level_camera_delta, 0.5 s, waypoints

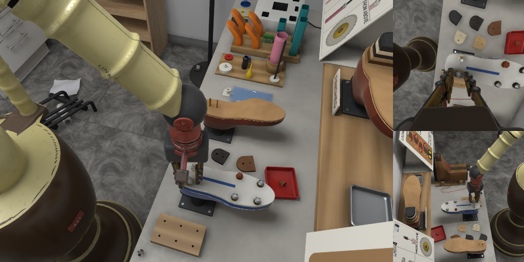R -23 662 329, 1 100 0, 100 -1 -5, 28. Camera 854, -1 81 59, 100 1 0

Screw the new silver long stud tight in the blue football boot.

R500501501501413500482
